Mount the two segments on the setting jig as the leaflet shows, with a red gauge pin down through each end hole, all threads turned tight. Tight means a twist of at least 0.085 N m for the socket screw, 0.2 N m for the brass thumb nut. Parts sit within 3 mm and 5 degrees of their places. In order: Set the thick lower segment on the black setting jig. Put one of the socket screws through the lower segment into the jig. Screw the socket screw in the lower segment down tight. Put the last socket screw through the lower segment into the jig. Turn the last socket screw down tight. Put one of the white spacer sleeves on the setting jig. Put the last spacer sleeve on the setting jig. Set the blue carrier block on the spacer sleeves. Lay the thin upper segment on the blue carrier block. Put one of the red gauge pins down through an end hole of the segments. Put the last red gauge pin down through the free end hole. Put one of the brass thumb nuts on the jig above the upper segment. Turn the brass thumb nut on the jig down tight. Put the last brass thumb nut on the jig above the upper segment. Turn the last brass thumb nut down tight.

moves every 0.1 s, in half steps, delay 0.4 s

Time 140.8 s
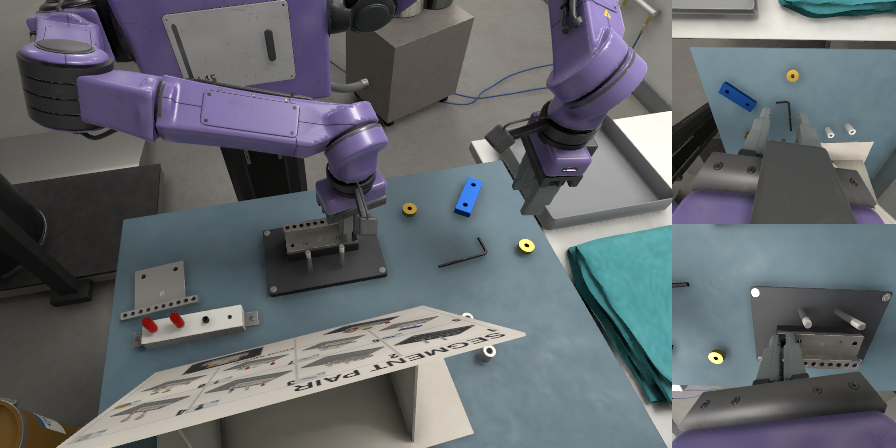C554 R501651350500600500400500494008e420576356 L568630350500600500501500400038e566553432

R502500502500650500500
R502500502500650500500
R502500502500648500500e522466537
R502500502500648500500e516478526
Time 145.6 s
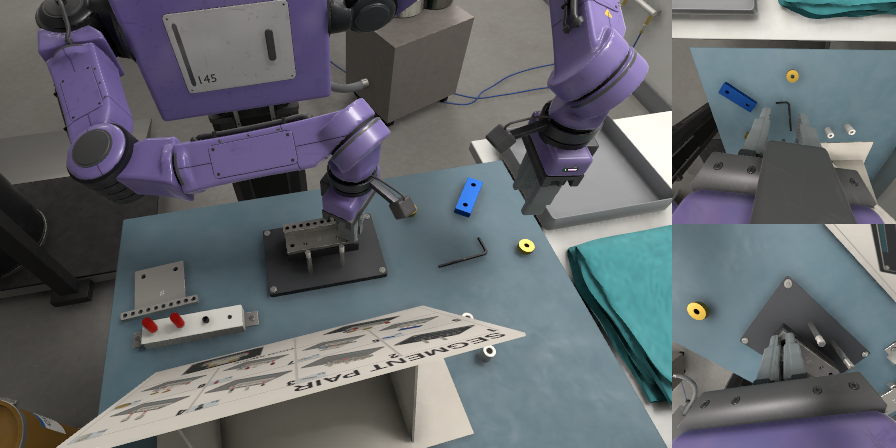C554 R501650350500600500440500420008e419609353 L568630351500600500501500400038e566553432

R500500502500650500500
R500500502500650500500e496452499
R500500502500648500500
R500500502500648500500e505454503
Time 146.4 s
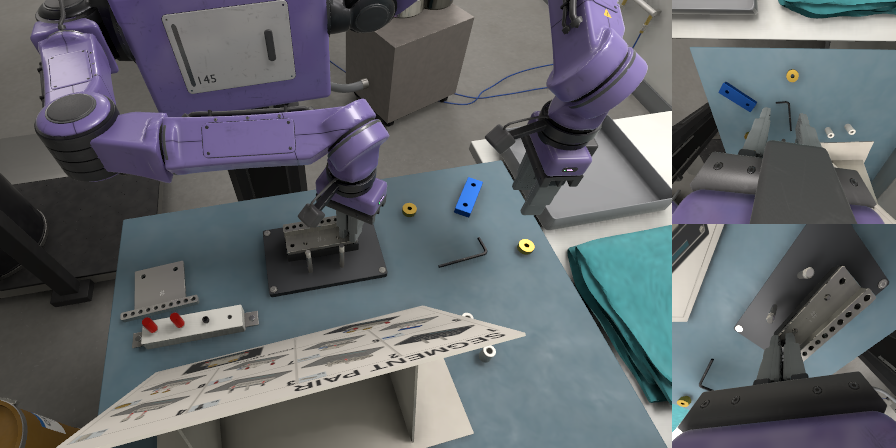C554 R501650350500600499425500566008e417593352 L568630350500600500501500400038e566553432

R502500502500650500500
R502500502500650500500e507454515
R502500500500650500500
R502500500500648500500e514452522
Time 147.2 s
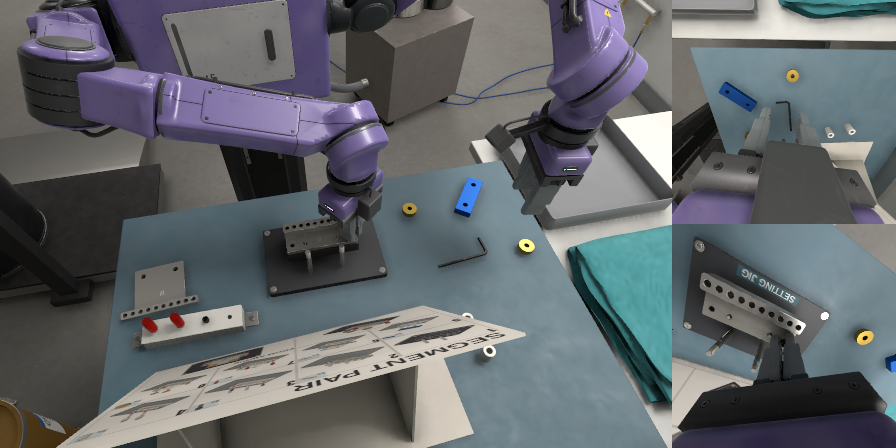C554 R501651350500600500581500559008e420575356 L568630351500600500501500400038e566553432

R502502500498648500500
R502502500498650500500e523460541
R500502500498642500500
R500502500500600500500
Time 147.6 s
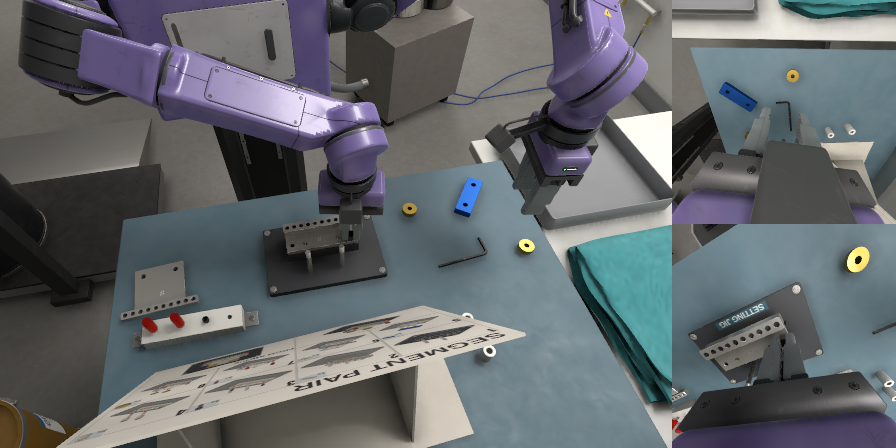C554 R501651350500600501596500473008e423567362 L568630351500600500501500400038e566553432

R500500500500552500500
hold
hold
hold
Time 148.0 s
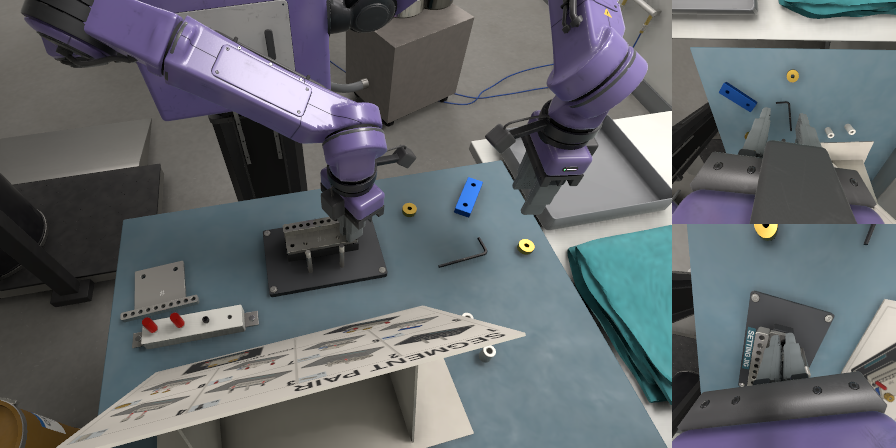C554 R501651350500600500546500411008e427561369 L568630351500600500501500400038e566553432

R500500500500448500510e491516481
R500500500500400500506
R500500500500362500500e474540456
R496500503500352500500
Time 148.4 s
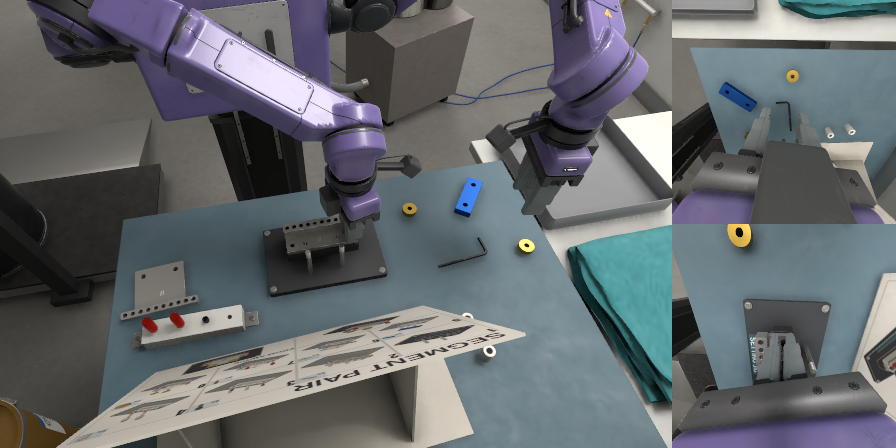C554 R501651350500600500540500409008e428560369 L568630351500600500501500400038e566553432

R498500500500350500500e477546459
R498500498500350500500
R500500498500350500500e480552465
R500500498500350500500
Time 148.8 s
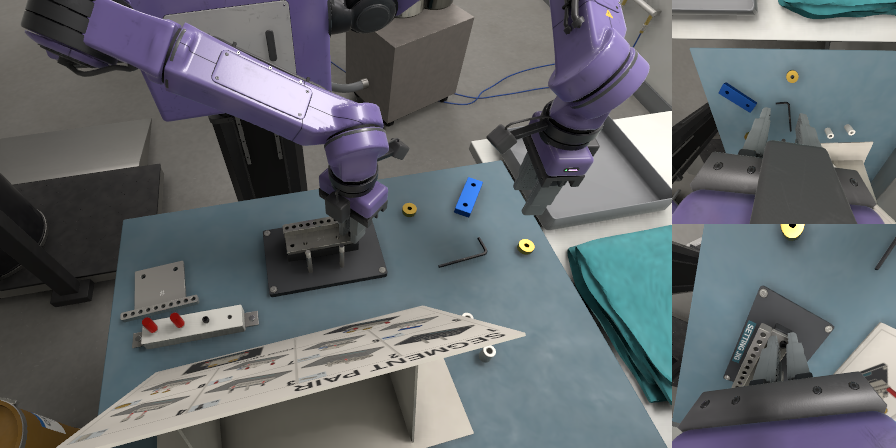C554 R501651350500600500589500454014e424566363 L568630350500600500501500400038e566553432

R500500500500352500500e485554472
R500500500500352500500
R500500500500352500500e486556478
R500500500500350500500
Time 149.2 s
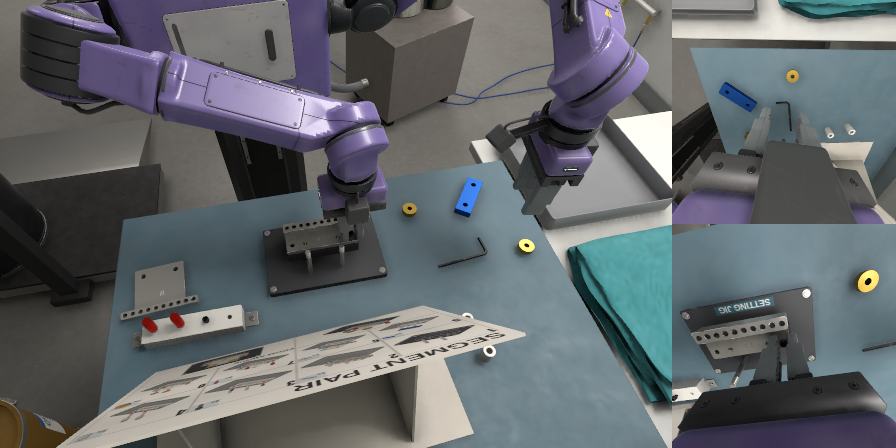C554 R501651350500600500591500540014e420574357 L568630351500600500501500400038e566553432

R500502500500350500500e491554485
R500502498500350500500
R500500500500350498500e492554489
R500500500500350498500
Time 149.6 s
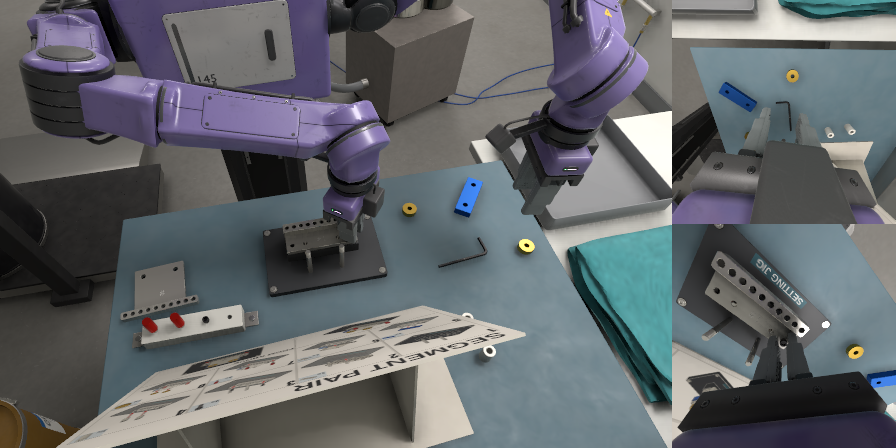C554 R501651350500600500526500597014e418583354 L568630351500600500501500400038e566553432

R498500500500350500500e497554494
R498500500498352500500
R500500500498352500500e500548500
R500500500500352500500
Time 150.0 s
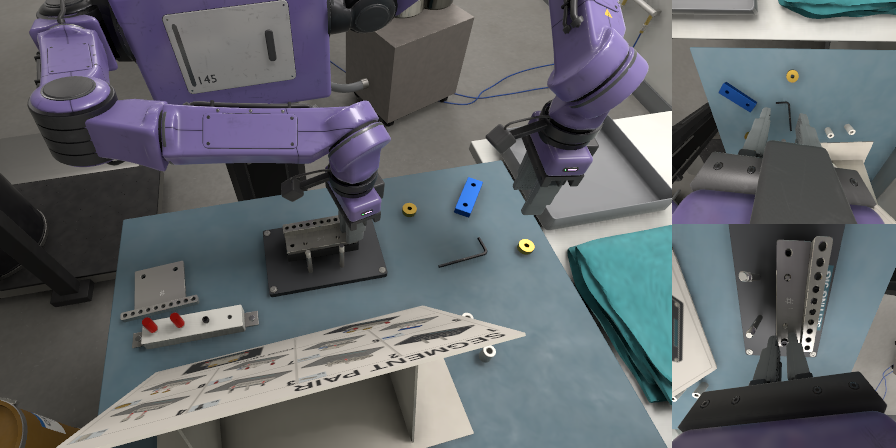C554 R501651350500600500440500580014e417592352 L568630351500600500501500400038e566553432

R500500502500350500500e503550504
R500500500500350500500
R500500500500350498500e505552507
R500500500500358500500
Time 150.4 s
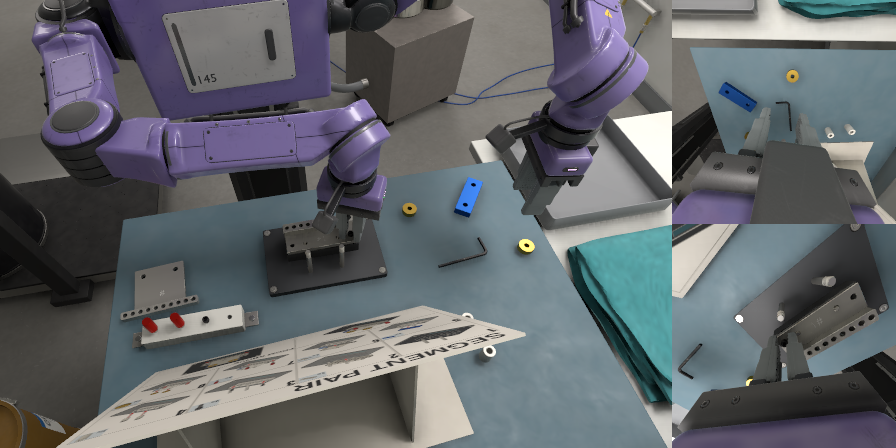C554 R501651350500600500400500493014e418600351 L568630351500600500501500400038e566553432

R500500500500400500500
R500502500500456500486
R500500500500534500500e498494498
R498500500500594500500
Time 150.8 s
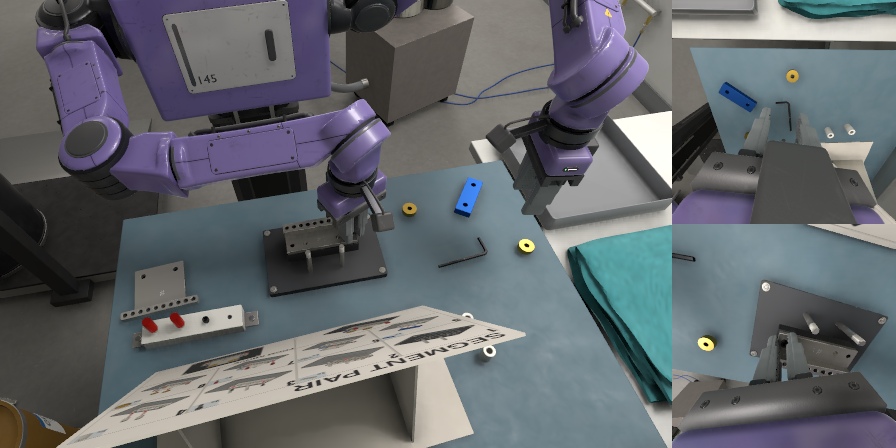C554 R501651350500600500434500425014e418608353 L568630351500600500501500400038e566553432

R498500502500634500500e495466493
R498502502500646500500
R500502502500650500500e493458495
R500502502500650500500
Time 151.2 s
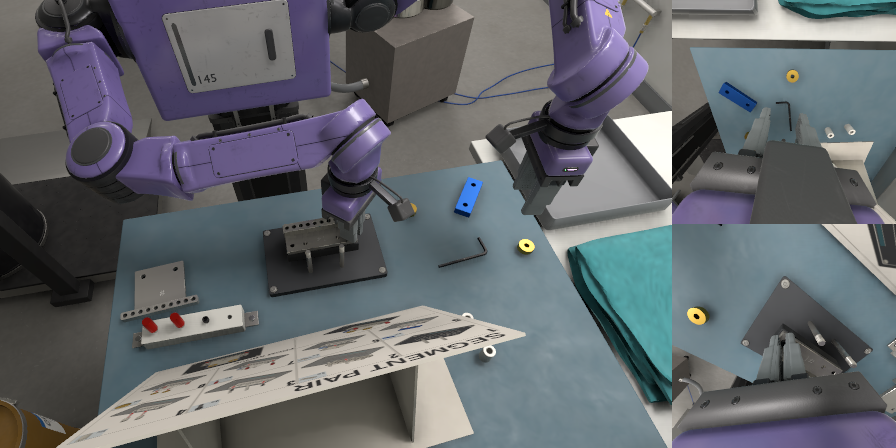C554 R501651350500600500433500426008e418607352 L568630350500600500501500400038e566553432

R500502502500650500500e498458498
R500502502500650500500
R503502504500650500500e505456503
R502502502502650500500
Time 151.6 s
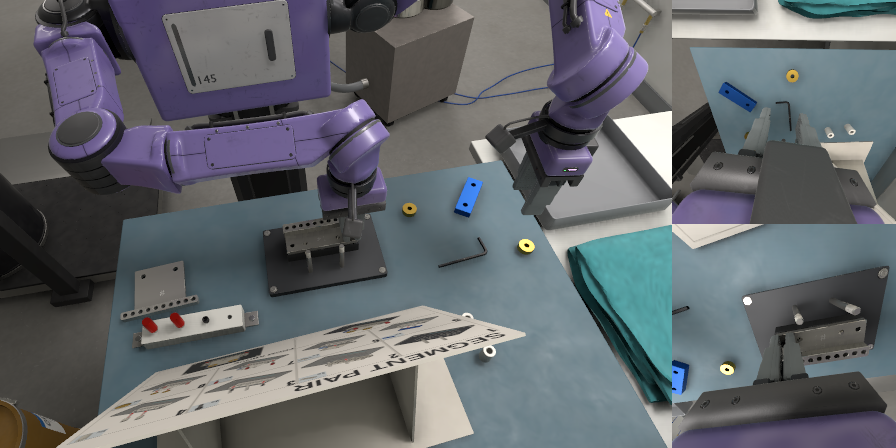C554 R501651350500600500400500505008e417600351 L568630350500600500501500400038e566553432

R502502502502650500500e505454507
R502502502502648500500
R502502502500648500500e508454511
R504502501500650500500
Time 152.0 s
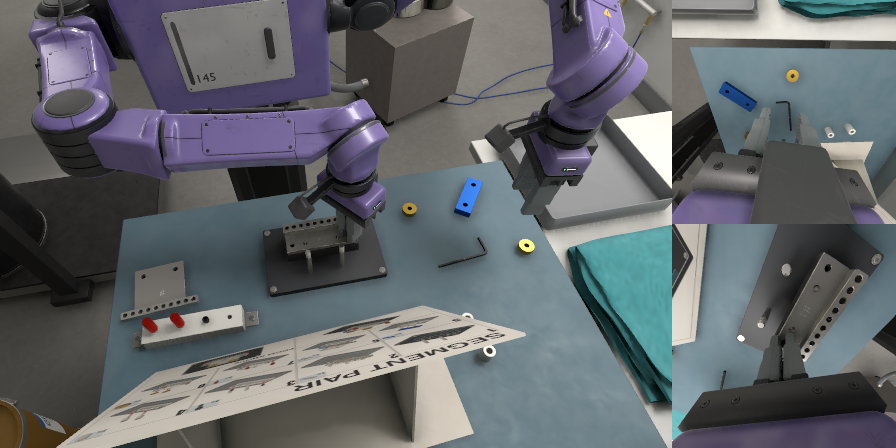C554 R501651350500600500451500587008e417591352 L568630351500600500501500400038e566553431

R504502501500650500500e509452517
R504502499500650500500
R504502499500650500500e514454522
R504502499500650500500
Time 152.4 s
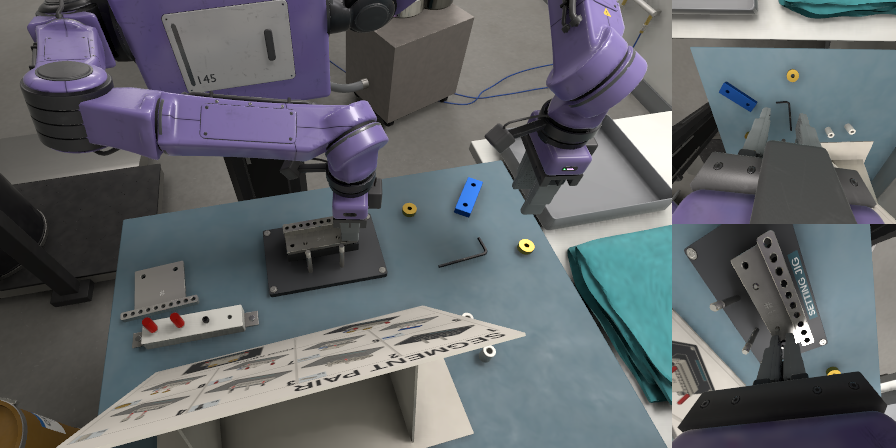C554 R501651350500600500526500596008e418582354 L568630351500600500501500400038e566553432

R502502500500650500500e515454526
R502502500500648500500
R502502500500648500500e520456533
R502502500500650500500
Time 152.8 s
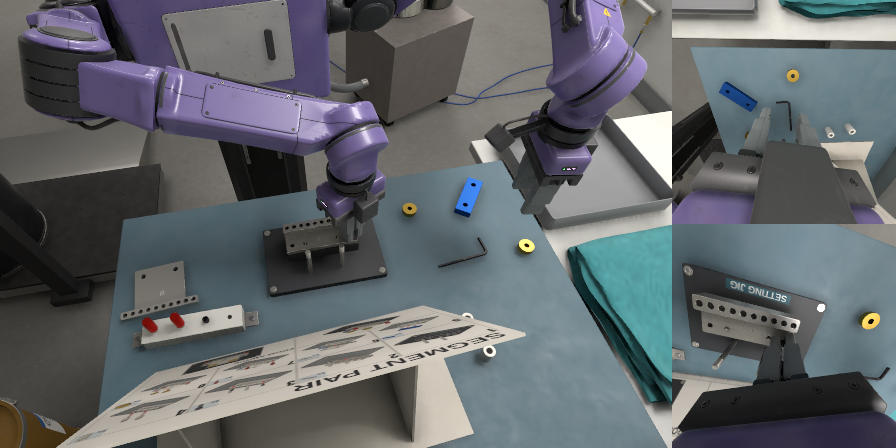C554 R501651350500600500596500529008e421574357 L568630351500600500501500400038e566553432

R502502500498650500500e525460540
R500502500498642502500
R500502500500600500500
R500502500500544500510
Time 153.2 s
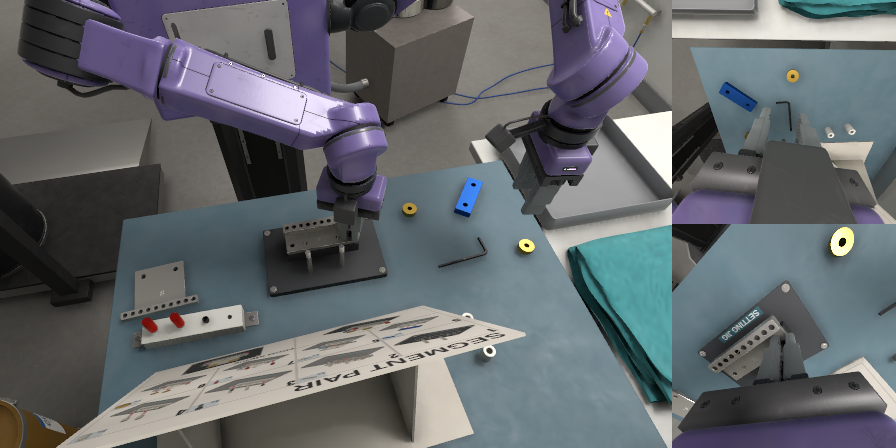C554 R501651350500600501582500443008e424566363 L568630351500600500501500400038e566553432

R500502500500466500506e492512487
R500500500500404500500
R500500498500366500500e475538460
R498498498500354500500
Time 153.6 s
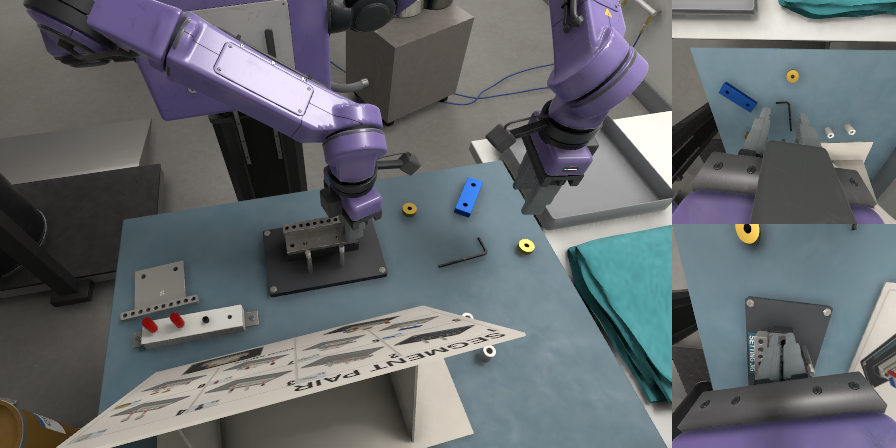C554 R501651350500600500542500409017e427561369 L568630351500600500501500400038e566553432

R498498500500350500500e477546459
R498498500500350500500
R500500500500350500500e480554465
R500500498500352500500
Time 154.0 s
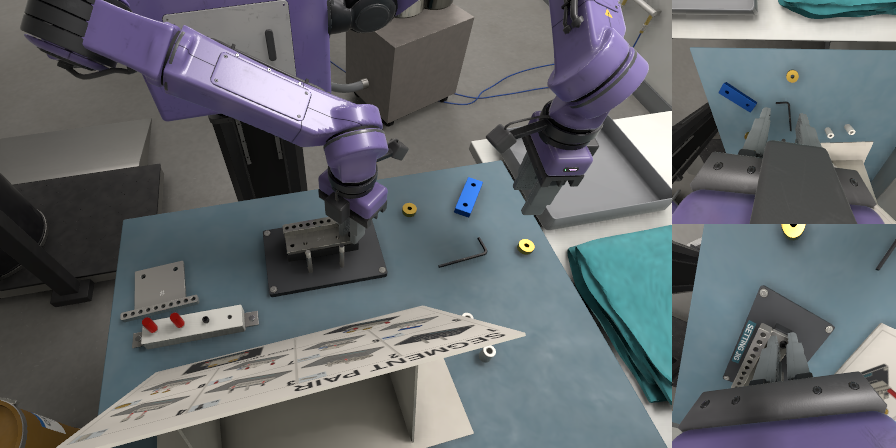C554 R501651350500600500589500454014e424566363 L568630350500600500501500400038e566553432

R500500498500352500500e483556472
R500500500500350498500
R500500500500350498500e488550480
R500500500500350500500e489552484
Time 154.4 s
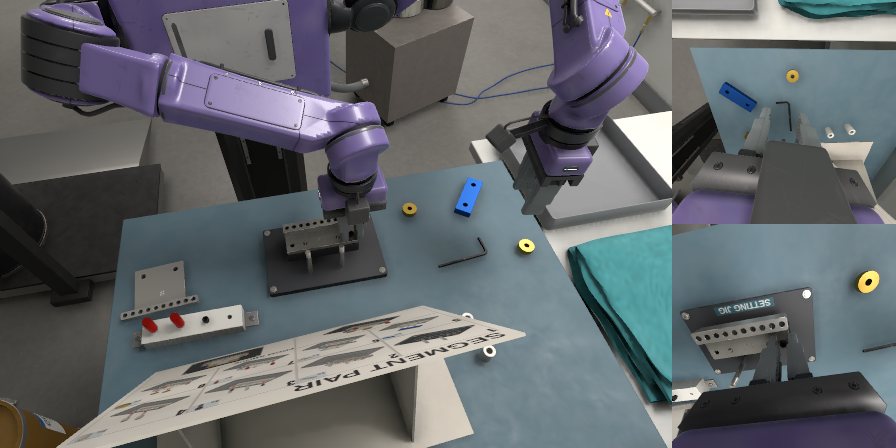C554 R501651350500600500591500540014e421574357 L568630351500600500501500400038e566553432

R500500500498352500500
R500500500500352500500e494552489
R500500500500350500500
R498500500500350500500e495550493
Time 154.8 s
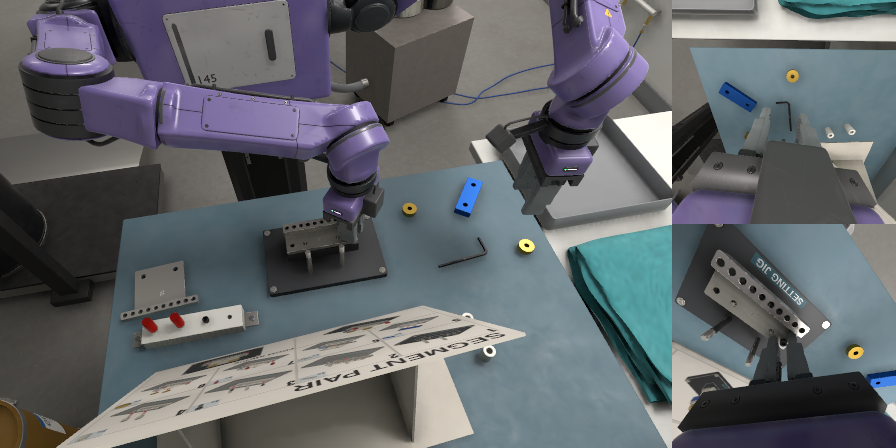C554 R501651350500600500514500599014e418583353 L568630351500600500501500400038e566553432

R498500500500350500500e499550496
R500500500500352500500
R500500500500350498500e500550500 Le500506502
R500500500500350498500
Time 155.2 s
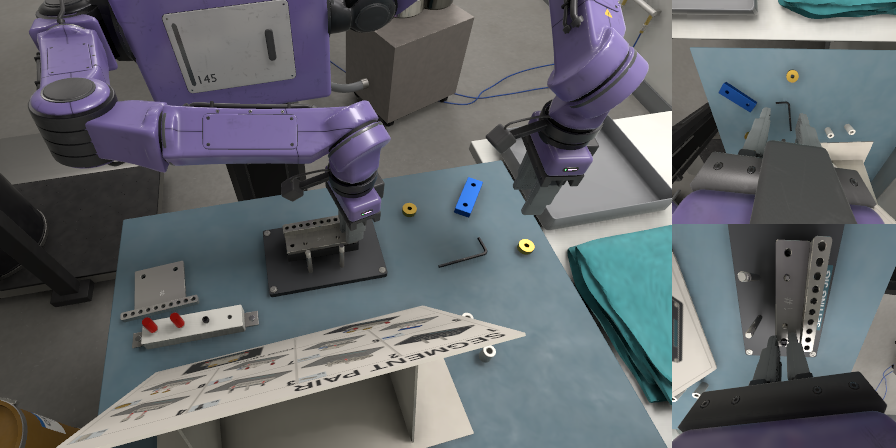C554 R501651350500600500440500580014e418591352 L568630351500600500501500400038e566553432

R500500500500350498500e505552503
R500500500498352500500
R500500500498352500500e508550509
R500502500498358500500
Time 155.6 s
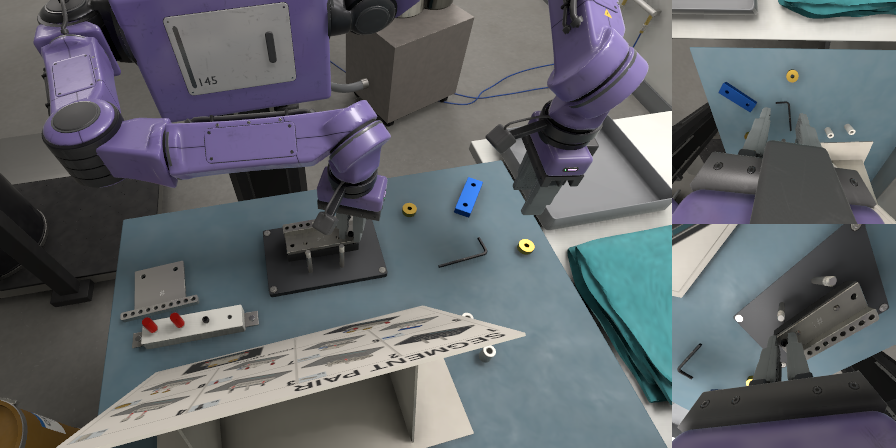C554 R501651350500600500400500504014e417600351 L568630351500600500501500400038e566554432

R500500502500400500500
R498500500500448500500
hold
hold
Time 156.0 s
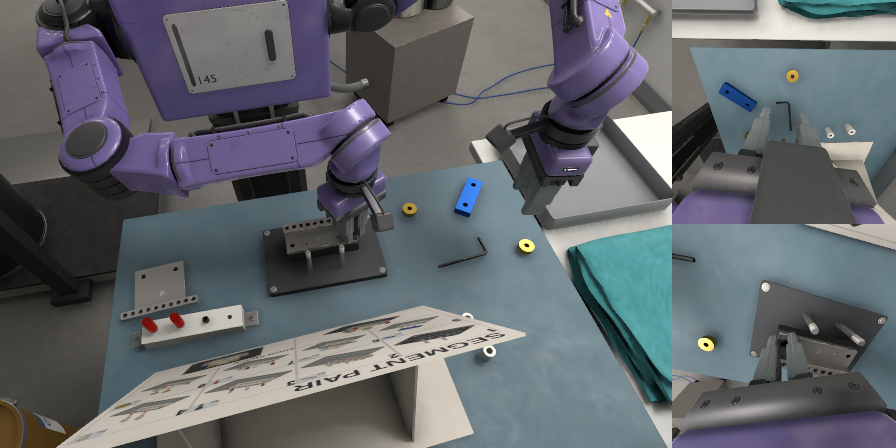C554 R501651350500600500441500419014e418608353 L568630351500600500501500400038e566553432

R500500500
R500500500500508500486
R500500500500550500500e500490498
R500500500500598500500
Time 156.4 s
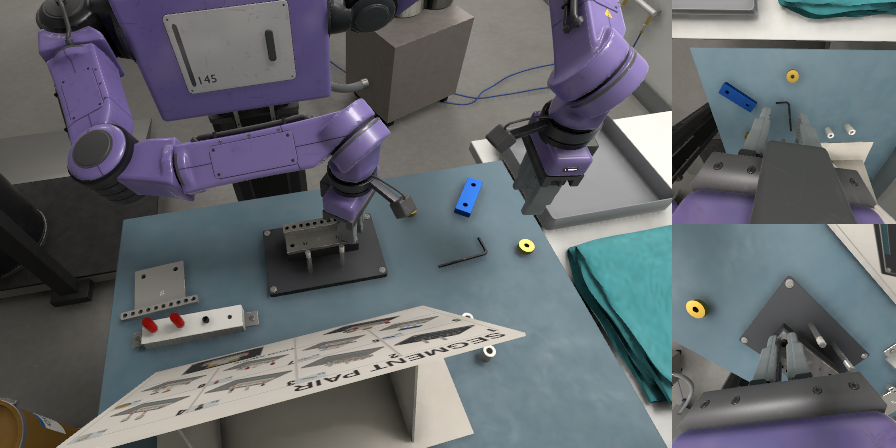C554 R501651350500600500453500412014e418609353 L568630351500600500501500400038e566553432

R500500502500634500500e493462493
R500500502500646500500e493456493
R500500502500648500500e495456495
R500500502500648500500e497456496
R500500502500650500500
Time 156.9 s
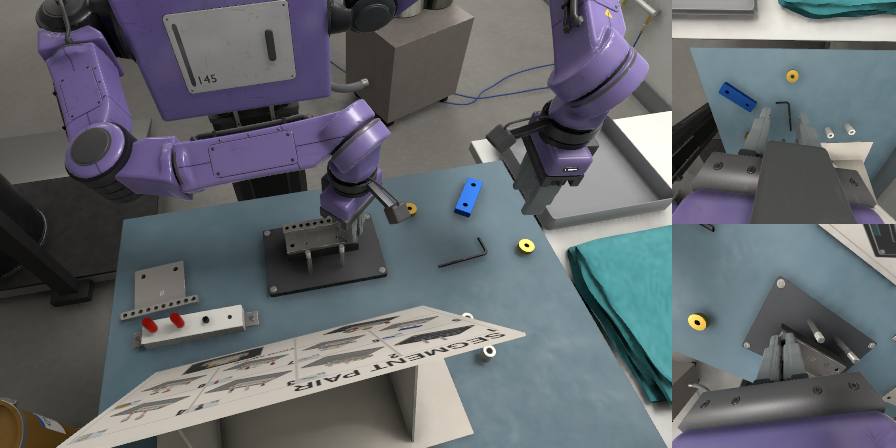C554 R501651350500600500419500442008e418606352 L568630351500600500501500400038e566553432

R500500502500650500500e498452500
R500500502500650500500
R502500502502650500500e501458504
R502500502502650500500
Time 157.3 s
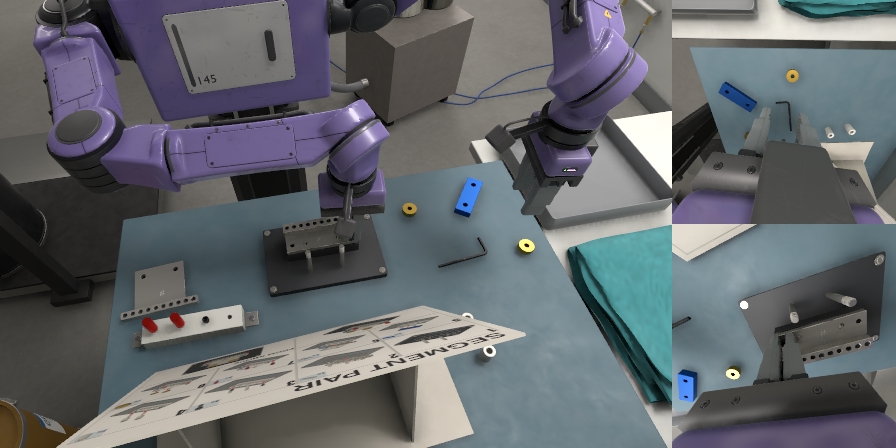C554 R501651350500600500404500527008e417598351 L568630350500600500501500400038e566553432

R502500502500650500500e506456509
R502500502500648500500
R502500502500648500500e506452513
R502500502500650500500
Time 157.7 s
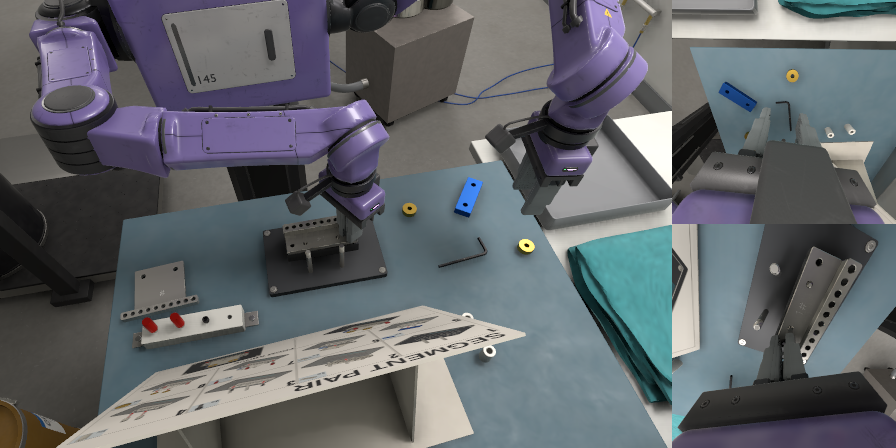C554 R501651350500600500451500587008e417589352 L568630351500600500501500400038e566553432

R502500500500650500500e511452518
R502500500500650500500
R502500500500648500500e514454524
R502500500500650500500
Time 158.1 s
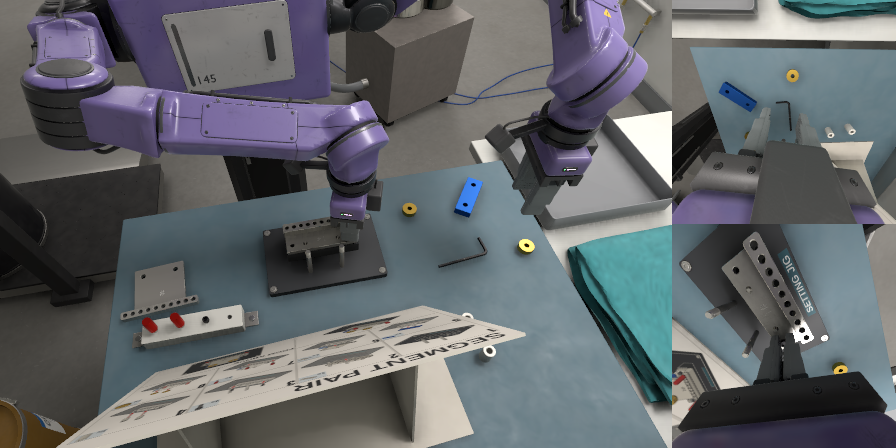C554 R501651350500600500537500593008e419581354 L568630351500600500501500400038e566553432

R502500500500650500500e517454530
R502500500500650500500
R502500500500648500500e520458535
R502500500498648500500
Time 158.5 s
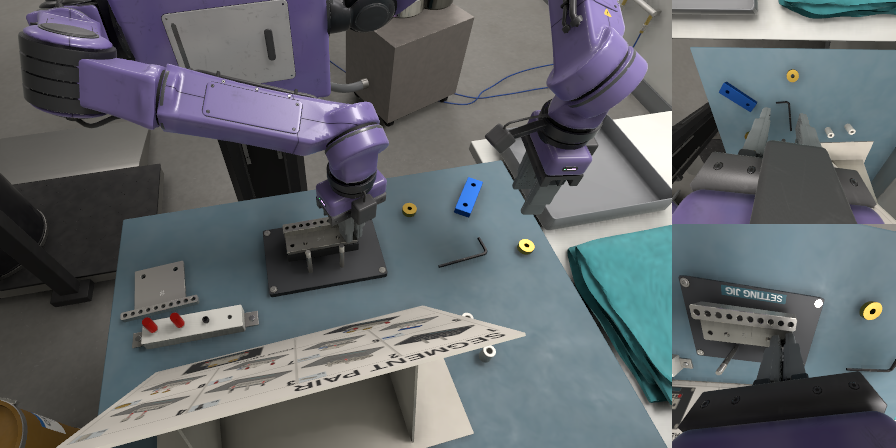C554 R501651350500600500596500529008e421572359 L568630351500600500501500400038e566553432

R502500500498642500500e523464541
R500500500498600500500
R500500500500544500510
R500500500500468500506
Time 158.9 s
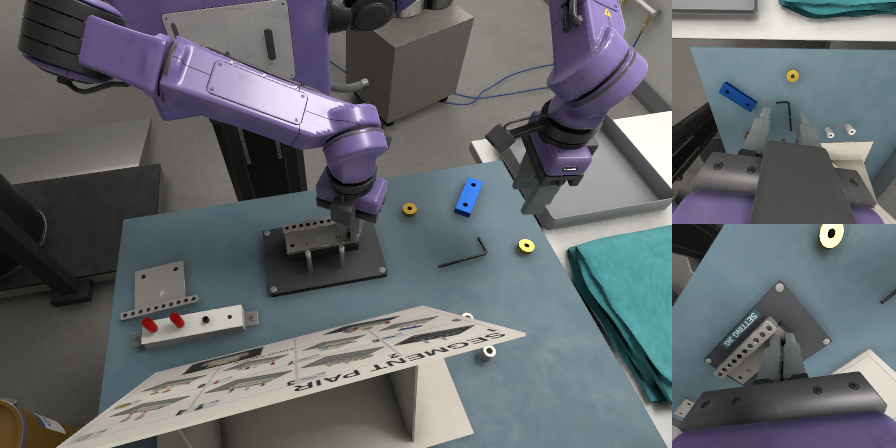C554 R501651350500600501576500435008e425564365 L568630351500600500501500400038e566553432

R500500500500412500500e485524472
R500500500500374500500
R498500500500362500500e477540459
R498500500500358500500
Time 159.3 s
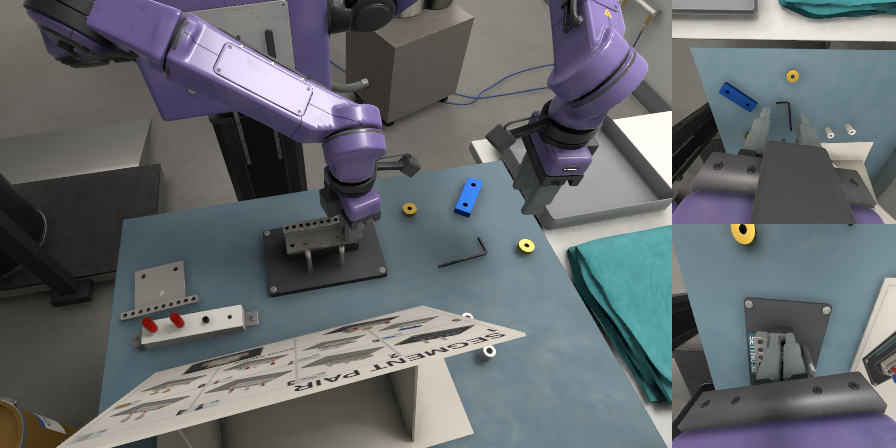C554 R501651350500600500543500410017e427561368 L568630351500600500501500400038e566553432

R498498498500360500500e478544465
R500500500500360500500
R500500498500360500500e483550470
R500500500500360500500
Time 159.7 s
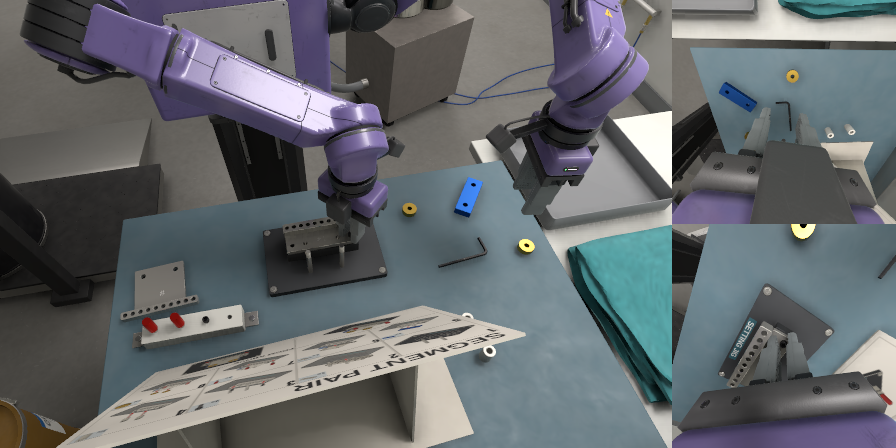C554 R501651350500600500595500470014e423567362 L568630351500600500501500400038e566553432

R500500500500360500500e486552476
R500500500500358500500
R500500500500358500500e489552482
R500500500500358500500
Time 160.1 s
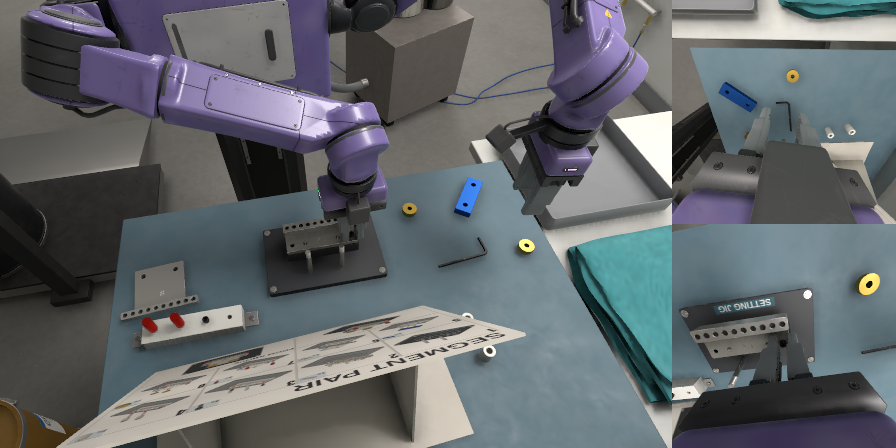C554 R501651350500600500591500542014e420575356 L568630351500600500501500400038e566553432

R500500500500360500500e492550487
R498500500500360500500
R500500500500360500500e492552491
R500500500500360500500
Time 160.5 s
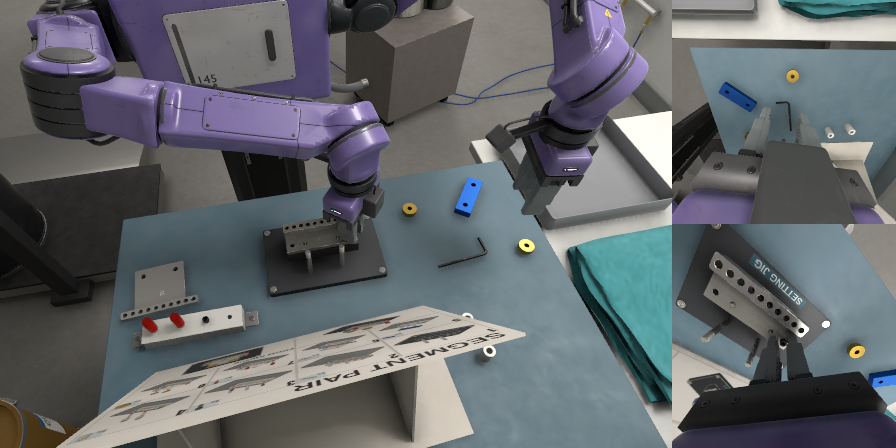C554 R501651350500600500518500598014e418584353 L568630351500600500501500400038e566553432

R500500500500360500500e499550496
R500500500500358500500
R500500500500358498500e502550500
R500500500500358498500
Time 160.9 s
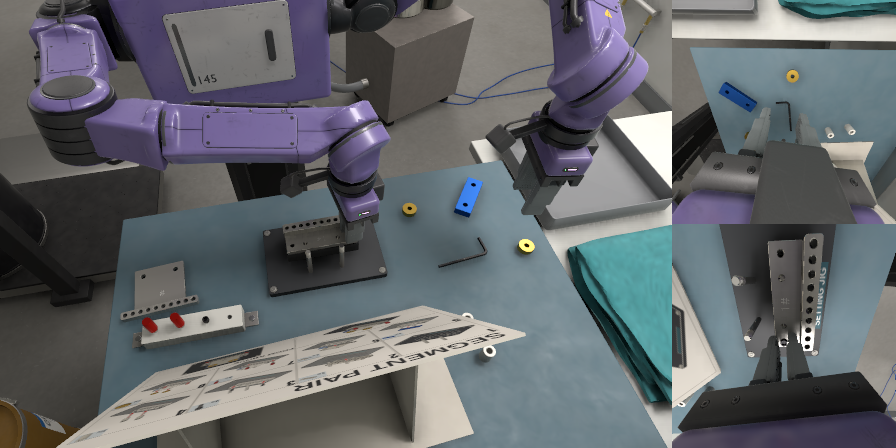C554 R501651350500600500448500585014e418592352 L568630351500600500501500400038e566553432

R498500500500360500500e503546504
R498500500500360500500
R500500500500360500500e505546507
R500500500500360498500
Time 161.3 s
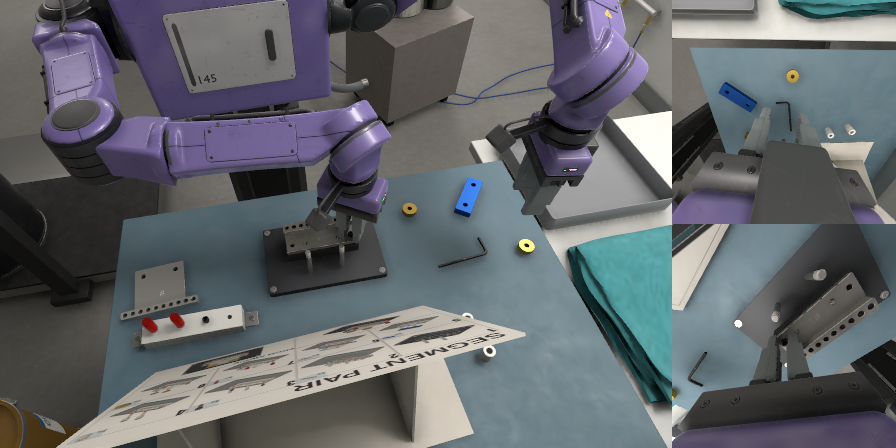C554 R501651350500600500401500517014e418600352 L568630351500600500501500400038e566553432

R500500500500358498500e506546509
R500500500500358500500
R500500500500366500500e511542514
R498500500498406500500
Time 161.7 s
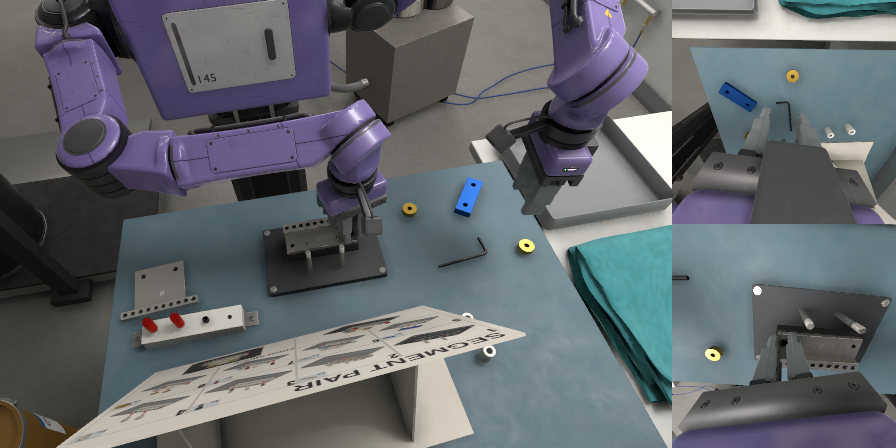C554 R501651350500600500428500430014e418608353 L568630351500600500501500400038e566553432

R500500500500460500486
R500500500500534500500
R500500500500594500500e494472491
R500500500500632500500e494464489
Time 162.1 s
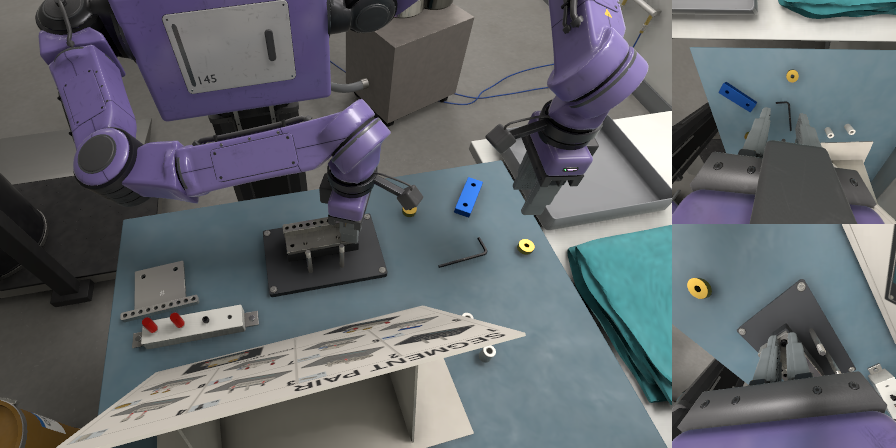C554 R501651350500600500492500400014e420614354 L568630351500600500501500400038e566553432

R500500500500646500500
R500500500500650500500e492456489
R500500500500650500500
R500500502500650500500e493456493
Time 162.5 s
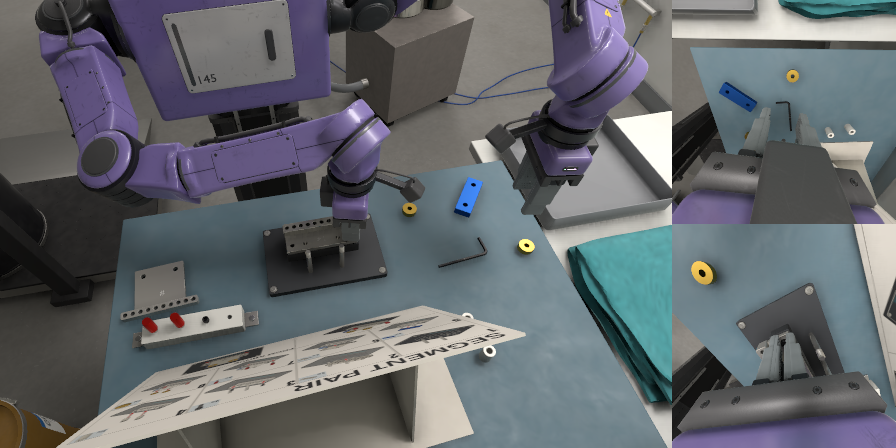C554 R501651350500600500471500404009e419611353 L568630351500600500501500400038e566553432

R500500502500648500500e499458496
R500500502500648500500
R500500502500648500500e502456500
R500500502502650500500
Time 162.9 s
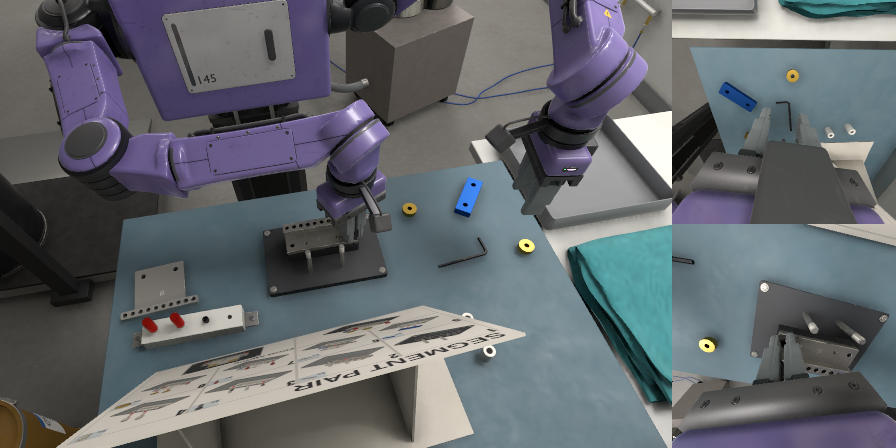C554 R501651350500600500404500473009e417603352 L568630351500600500501500400038e566553432

R500500502502650500500e505452503
R502500502502648500500e503452506
R502500502500648500500
R502500502500648500500e510452511
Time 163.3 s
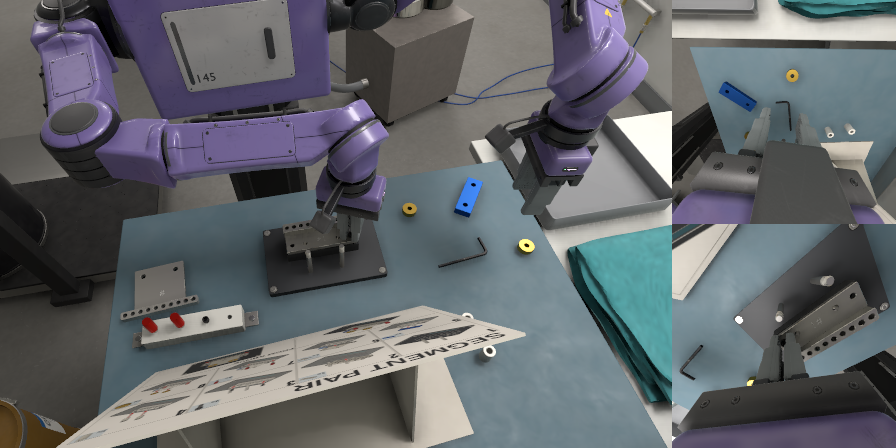C554 R501651350500600499413500548009e417595351 L568630350500600500501500400038e567553431

R502500502500650500500
R502500502500648500500e511454514
R502500502500648500500
R502500500500648500500e511454518
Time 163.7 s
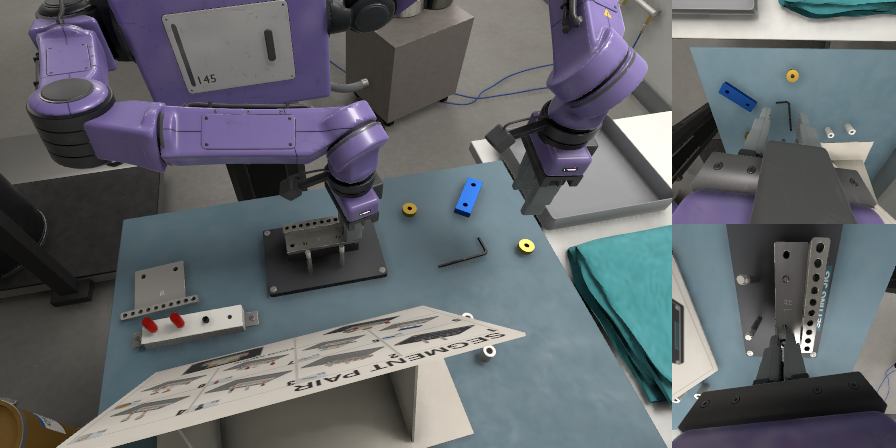C554 R501651350500600500494500600009e418586353 L568630351500600500501500400038e566553432

R502500500500650500500
R502500500500650500500e515454526
R502500502500644500500
R500500502500618500500
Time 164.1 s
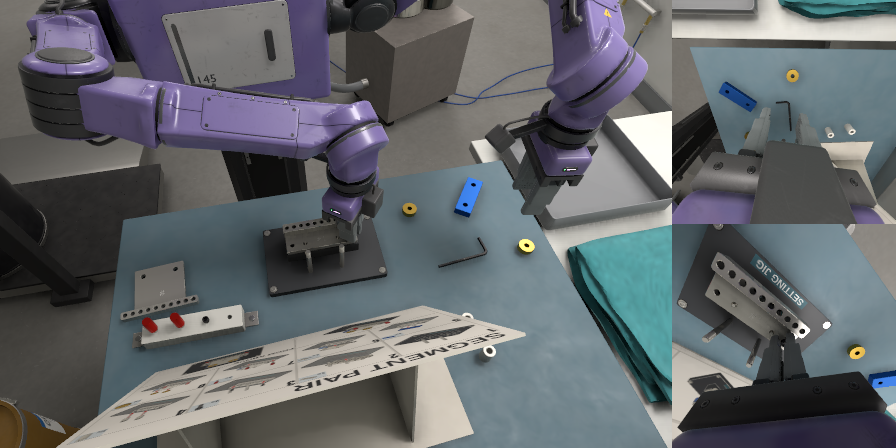C554 R501651350500600500566500575009e420577356 L568630350500600500501500400038e566553432

R502500502500586500500e511474518
R502500500500550500500
hold
hold
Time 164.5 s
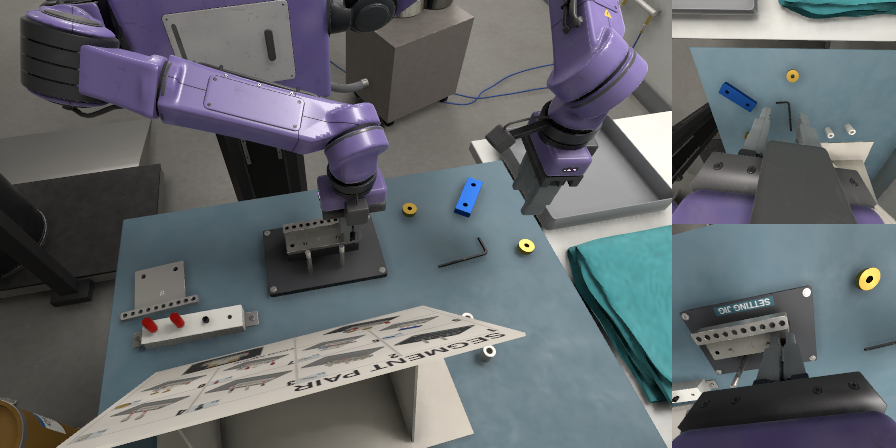C554 R501651350500600500600500498008e422569360 L568630350500600500501500400038e566553432

hold
hold
R500500500500500500510
R500500500500500500505
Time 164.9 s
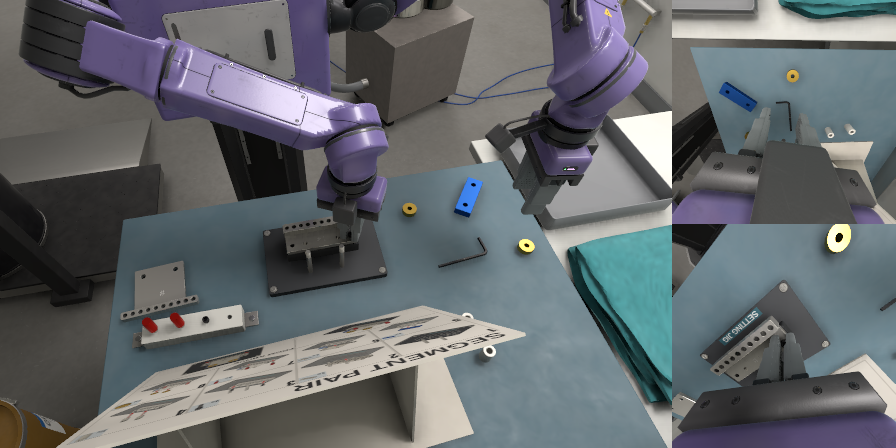C554 R501651350500600500595500468008e423568361 L568630351500600500501500400038e566553432

hold
hold
R500488500
R500468500
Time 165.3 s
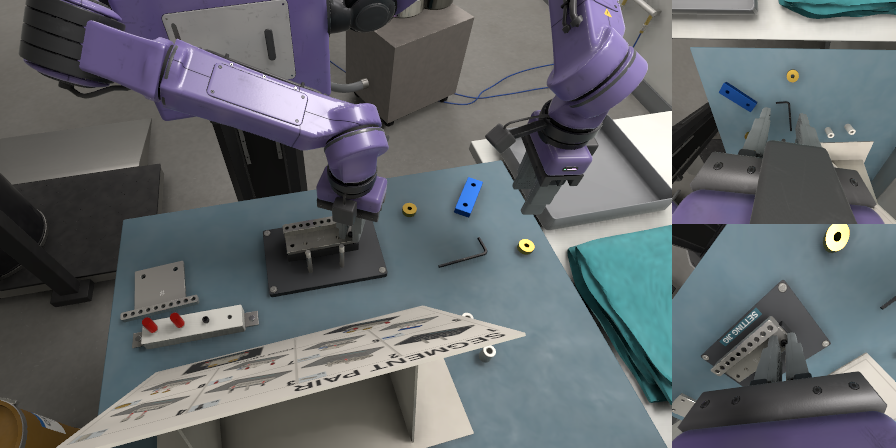C554 R501651350500600500595501468013e423568361 L568630351500600500501500400038e566553432

R489446494500484498500
R471432483500460500500e455480487
R443438465500426500507e430494469
R416458447500396500500e407514455
